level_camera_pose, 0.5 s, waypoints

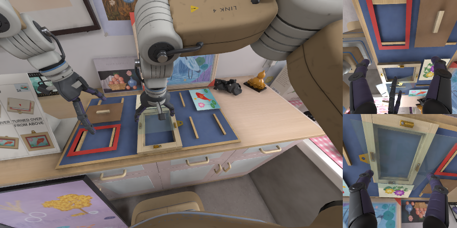R -63 336 299, -12 97 19, -96 -7 -28, 124, tips 0 -70 146, 0 71 147. L -259 297 281, 17 99 4, -17 -1 99, 126, tips 0 80 143, 0 -79 144. Base. Head -10 47. Camera 444, 0 73 68, 100 0 0
R484584325488597519404493472124t500500500i500500500 L435574320517599504483499599126t500500500i500500500 B500500500 E500500

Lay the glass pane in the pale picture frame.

R485591325488597519404494473109t500514503i500479505
